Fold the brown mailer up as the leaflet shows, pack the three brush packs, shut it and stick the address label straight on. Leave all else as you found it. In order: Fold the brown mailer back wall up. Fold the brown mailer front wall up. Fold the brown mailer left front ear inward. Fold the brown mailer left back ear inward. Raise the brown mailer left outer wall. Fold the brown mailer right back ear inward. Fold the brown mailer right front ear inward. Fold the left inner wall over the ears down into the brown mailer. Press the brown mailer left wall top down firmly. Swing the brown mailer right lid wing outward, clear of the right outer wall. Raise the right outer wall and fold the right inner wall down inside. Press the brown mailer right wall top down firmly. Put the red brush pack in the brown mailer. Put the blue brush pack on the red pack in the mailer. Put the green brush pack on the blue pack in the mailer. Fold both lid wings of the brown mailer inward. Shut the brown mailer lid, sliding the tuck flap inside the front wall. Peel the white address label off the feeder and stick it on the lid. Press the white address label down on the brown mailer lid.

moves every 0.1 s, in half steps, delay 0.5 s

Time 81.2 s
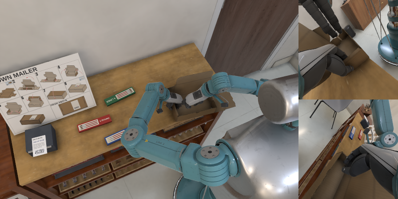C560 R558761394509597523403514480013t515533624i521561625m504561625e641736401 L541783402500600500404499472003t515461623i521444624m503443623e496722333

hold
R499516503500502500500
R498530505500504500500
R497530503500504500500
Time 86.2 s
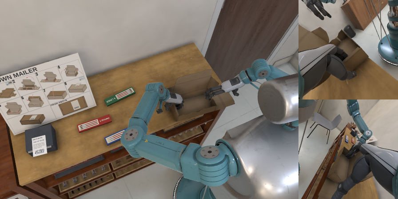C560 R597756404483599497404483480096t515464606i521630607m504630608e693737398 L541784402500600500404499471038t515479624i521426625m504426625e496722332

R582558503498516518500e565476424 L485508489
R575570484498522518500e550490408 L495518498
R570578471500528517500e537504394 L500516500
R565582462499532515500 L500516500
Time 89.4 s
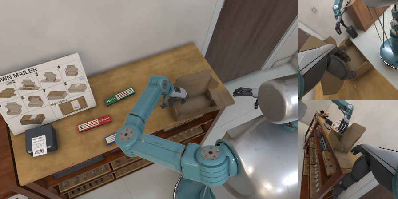C560 R634776413459591502415461535096t515476616i521616618m504616620e731714373 L548767401500600499405499468042t515479624i521426625m503419628e494716334

R460460535481532496500t500510504i500496500m500495500 L504556500
R451466527485532499500t500512503i500498500 L500538500
R445472523485534501500t500511502 L500530500
R439478519486532503500t500505500 L497530499
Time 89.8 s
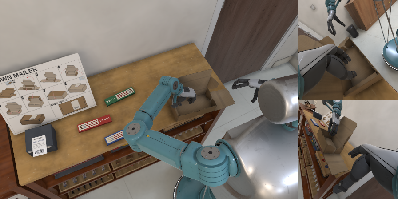C560 R629768420464593498420470553096t515482620i521600626m504601625e726722373 L557778405500600499406499466038t515479624i521426625m504426626e500723339

R437482515489528504500t500503500 Lt500499500i500499501
R438486511493522503500t500501500i500499500m500499500 Lt500495499i500501500m499500500
R442490505494514502500t500508501i500494500m500496500 Lt500490499i499504500m500501500
R446494499496506501500t500499500i500501500m500499500 Lt500486498i499506499m500503499
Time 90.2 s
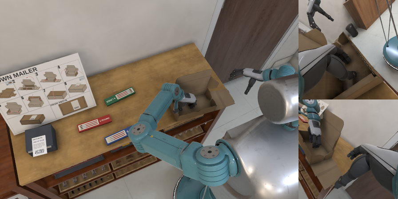C560 R620759427465594494435480574085t515494625i521594626m504595625e712736378 L559787405500600500406500466039t516481624i521427625m505428625e503725339

R450496498t500506500i500497500m500498500
R451500495498496501500t500498499i500503500m500502500 Lm500502500
R452500493498492501500m500502500 L496530495t500488499i500505500m500500501
R454502492500492500500 Lt499491499i500503500m500498501
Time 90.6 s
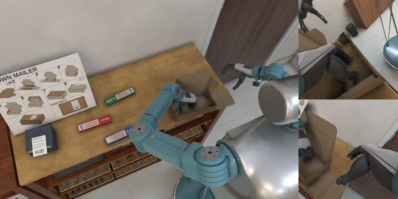C560 R607755429462592494451485586080t515499625i521594626m504594625e695746383 L559787406500600500406500466039t516482624i521428625m504429625e503726339

R455502494500492500500t500498500 Lt499492499i500502500
R471500496 Lt499494499i500501500m500497500
R487500501 Lt499495500i500500501
Lt499496500
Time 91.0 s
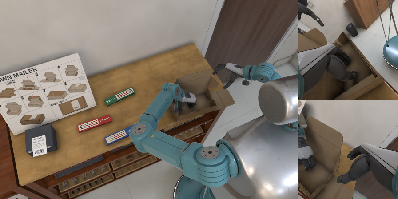C560 R597754428461592493451486586074t515503625i521592626m504592625e688748385 L559787406499600499406499466036t516481624i521429624m504431624e503725339

Lt499494500
hold
Lt499494499
R501502504
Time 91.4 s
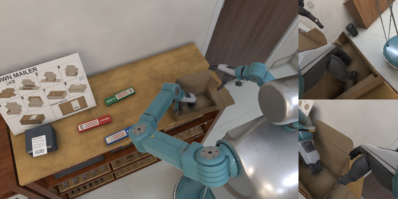C560 R589754426462592491447487584080t515499625i521594626m504594625e680749387 L559787406499600499406499466037t516481624i521429624m504430624e503726339

Lt499495500
Lt499494500
R499502503 Lt499493499i500501500
hold
Li499500500
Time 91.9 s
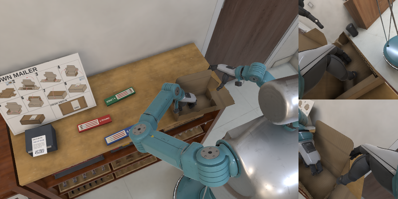C560 R589754426462592491447486584080t515499625i521594626m504594625e680749387 L559787406500600500406500466038t516482624i521430625m504428624e503726339

R496500501502494499500t500504500i500497500m500495500 Li500501500
R489498500506482500500t500510500i500491500m500489500 Lt499490499i500502500m500501500
R485498499511470500500t500511500i500490500m500488500 Lt500488499i500503500
R485498499513468499500t500510500i500490500m500495500 Li500504500m500502500
R485498499510468498500t500503500i500497500m500496500
R485498499510470498500t500503500i500497500 Lt499490499i500503500
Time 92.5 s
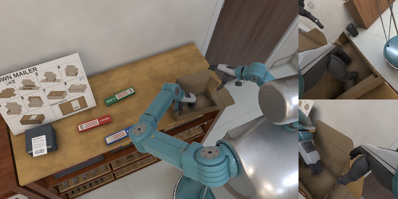C560 R589754426462592491446486583078t515500625i521593626m504593625e680749388 L559787406500600500406500466038t516482624i521430624m504428624e503726339

R487498501508474499500t500504500i500498500m500497500 Lt499492499i500502500m500499500
R496498506506482500500t501515498i500491499m500495499 Lt499494499i500501500
R502500512504486499500t501522496i500486498m500493498 Lt499495500i500500501m500498501
R505502513501488497500t500497500i500502500m500501500
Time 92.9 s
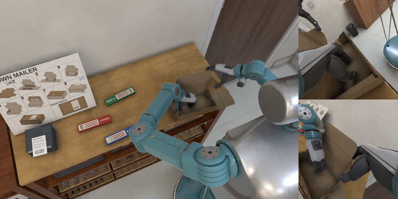C560 R586754425465593490429480567056t515511625i521582626m504583625e682746392 L559787406500600500406500466037t516481624i521429625m504430624e503726339

R507504512503484497500
R507504512505478496500i500509501 Lt499495500i500499500
R505504513504472494500t499493500i500503500 Lt499496500
R501504515504470494500t499496500 Li500498500m500498500
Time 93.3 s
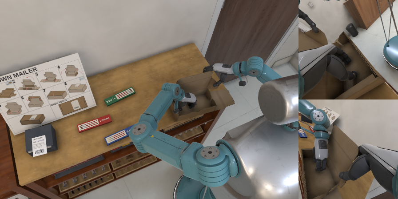C560 R585753426467594490419477554037t516524623i521574625m504577624e683743396 L559787406500600500406500466037t516481624i521429625m504429625e503726339

R501504515504468494500 Lt499497500
R501504515505466496500
R499504515503466497500 Lt499495500i500500501m500499501
R497504514503466497500 Lt499493499i500501500m500500501
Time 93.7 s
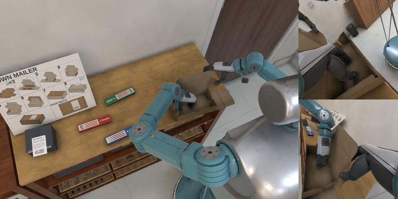C560 R587754428472595488411479540052t515514624i521581626m504580625e684739400 L559787406500600500406500466037t516481624i521430625m504429625e503726339

R494504513502466499500
R492506514502466499500t499500500 Lt499494499
R492508514499468498500t499501500 Lm500499500
R492506514496468500500
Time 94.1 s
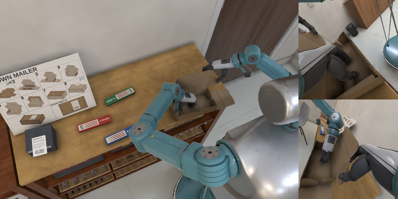C560 R587754430478596485403481516054t515511624i521581626m504581625e681735405 L559787406499600500406499466037t516481624i521429624m504428625e503725339

R490506514493468503500 Lt499492499m499500500
R490504512489468504500t499501500 Lt499490499i500503500m500501500
R489504511488468502500t499502500 Lt499488499i500504500
R486504509491470499500
